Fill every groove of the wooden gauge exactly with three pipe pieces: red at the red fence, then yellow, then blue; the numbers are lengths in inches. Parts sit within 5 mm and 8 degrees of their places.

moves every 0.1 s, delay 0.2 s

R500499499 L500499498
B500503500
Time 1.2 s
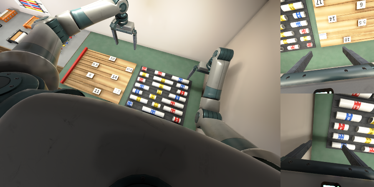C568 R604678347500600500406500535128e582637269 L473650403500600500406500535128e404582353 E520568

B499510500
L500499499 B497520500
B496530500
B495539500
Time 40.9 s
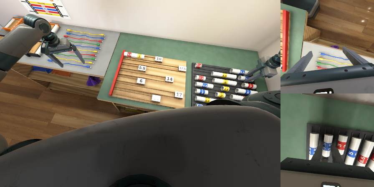C568 R693676351500600500481500402032e655562290 L386650363500600500402500479128e355582284 E488568

R450465512
R438478515
R432490518
R430496518
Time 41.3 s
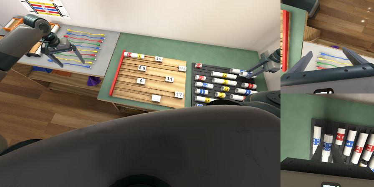C568 R682664355501600500481500402032e658554284 L386650364500600500402500479128e355582284 E488568

R429498519
R428498518
R428498518
R428498518
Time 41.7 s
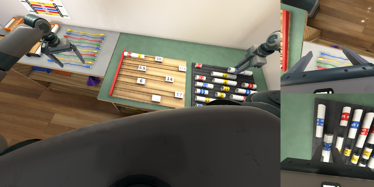C568 R660663361501600500481500402032e657555286 L387650364500600500402500479128e355582284 E488568

R428499518e488514527
R428499519
R429499518
R429499518
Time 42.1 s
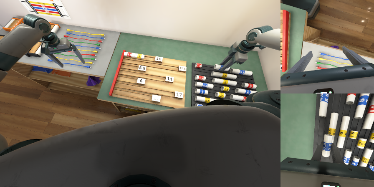C568 R636663367500600500481500402032e654559294 L387650364500600500402500479128e355582284 E488568

R429498517
R428498518
R428498518e473518539
R428499518e470518540
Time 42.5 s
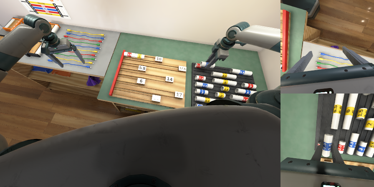C568 R613663373500600500481500402032e648565304 L387650363500600500402500479128e355582284 E488568

R429499518e466517542
R429499518
R429499518
R429499518
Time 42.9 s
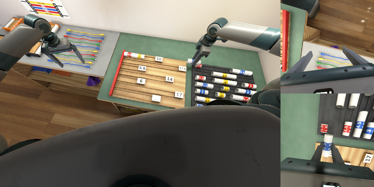C568 R589663380500600500481500402032e638571317 L387650363500600500402500479128e355582284 E488568

R429498518
R429498518
R429498518
R429499518e444511537
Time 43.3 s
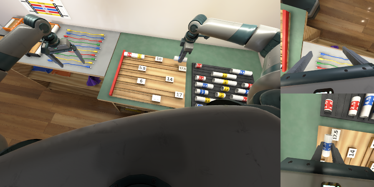C568 R566663386500600500481500402032e623576330 L387650363500600500402500479128e355582284 E488568

R429499518e441508536
R429500518
R431503518
R434506517
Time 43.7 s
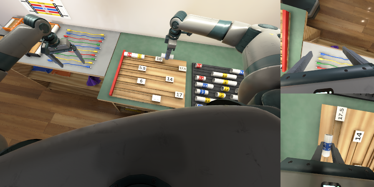C568 R543663392500600499481499402032e605580341 L387650363500600500402500479128e355582284 E488568

R445509514
R459510509
R477507505
hold
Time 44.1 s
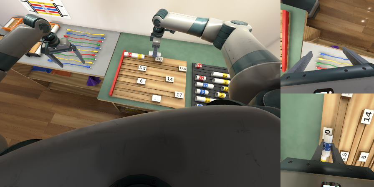C568 R522666398501600499481499402032e587583348 L387650363500600500402500479128e356582283 E488568

R498500500
hold
hold
hold
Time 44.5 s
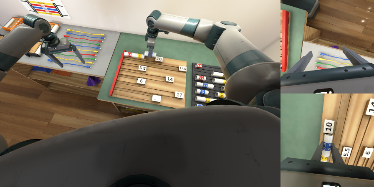C568 R518667399500600500481500402032e585584348 L387650363500600500402500479128e355582284 E488568

hold
hold
R502499499
hold
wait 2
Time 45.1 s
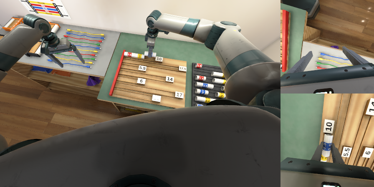C568 R518667399500600500481500402032e585584348 L387650363500600500402500479128e356582284 E488568

hold
R502505501
R502510502
R501513502
R499513502
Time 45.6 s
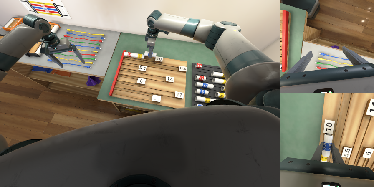C568 R518669399500600500481500402032e584585348 L387650363500600500402500479128e356582284 E488568

R498513501
R499514500
R500514499
R501514498
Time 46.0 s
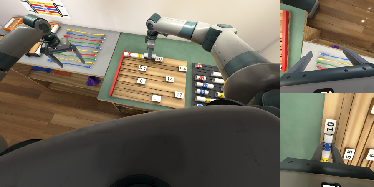C568 R518674400500600500481500402032e582587348 L387650363500600500402500479128e356582284 E488568

R501510499
R501507499500499500510
hold
hold
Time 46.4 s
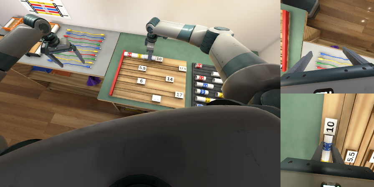C568 R518678400500600500481500402041e581589347 L387650363500600500402500479128e356582283 E488568

hold
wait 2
R500487499
R502474498
R513461491e522480502
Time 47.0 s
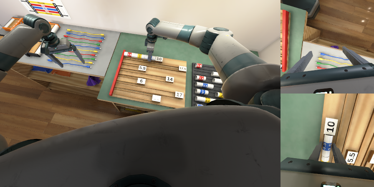C568 R518678400500600499481500402042e581589347 L387650363500600500402500479128e356582284 E488568

R527458482
R543466472500500500500
R553478466
R559490462
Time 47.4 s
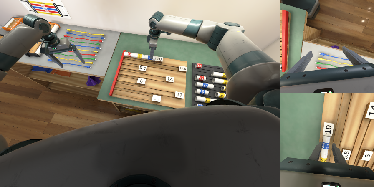C568 R524665396500600500481500402042e593582346 L387650363500600500402500479128e356582283 E488568

R561496460 L501499499
R561499460
R561500459
R561500460e553486463
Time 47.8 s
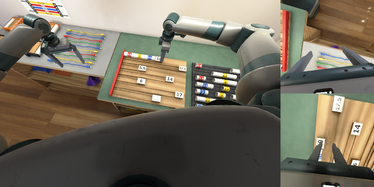C568 R543663384500600501482501402042e613580336 L387650363500600500402500479128e355582284 E488568

R561499459
R561499460
R560499459
R560499460
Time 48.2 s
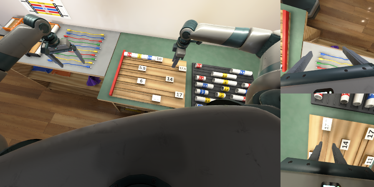C568 R564663371500600501482501402042e631575323 L387650363500600500402500479128e355582284 E488568

R560499460
R560499460
R560499460
R560499460
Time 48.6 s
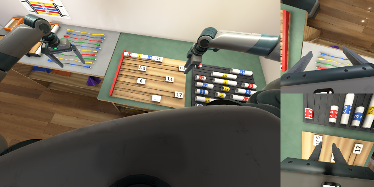C568 R583663358500600500482500402042e646568307 L387650363500600500402500479128e355582284 E488568

R560499460
R561498460
R561498460
R560498460
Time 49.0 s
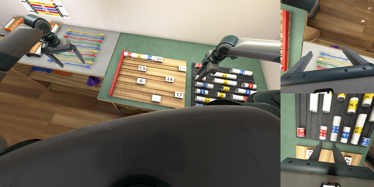C568 R604663345500600500482500402042e656557290 L387650363500600500402500479128e355582284 E488568

R560499460
R560499460
R560499460e508468459
R559498460e505470462
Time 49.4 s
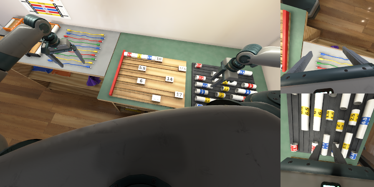C568 R624663332500600500482500402042e661545274 L387650364500600500402500479128e355582284 E488568

R560498460e503473464
R560498460e501475468
R560499460
R560499460
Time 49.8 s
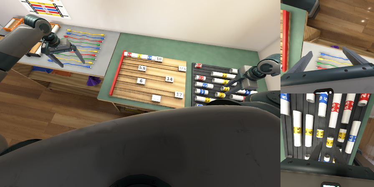C568 R644663320500600500482500402042e662535262 L387650364500600500402500479128e355582284 E488568

R559500460
R559502461
R556505463
R547508469
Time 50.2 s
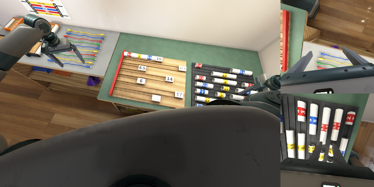C568 R663663307500600500482500402042e662529254 L387649364500600500402500479128e355582285 E488568

R535509477
R520507486
hold
hold
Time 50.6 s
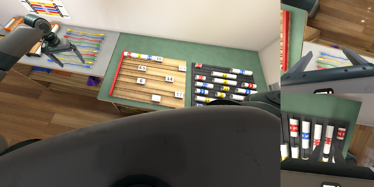C568 R677666298500600500481500402042e661529252 L386649364500600500402500479128e355582285 E488568

hold
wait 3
R498499499
hold
hold
